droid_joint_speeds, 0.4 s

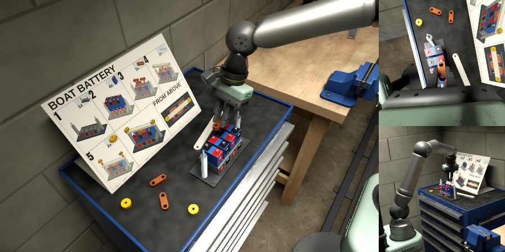R joints 22 24 48 92 -3 62 -58, 539 189 1102, 5 29 -96, 99 -14 1, 17. Torso joints 504. Camera 269 608 1603, 47 -51 -72, -78 -63 -7

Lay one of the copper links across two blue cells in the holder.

[0.09, 0.11, 0.02, 0.01, -0.05, 0.03, -0.37, 1.00, 0.000]
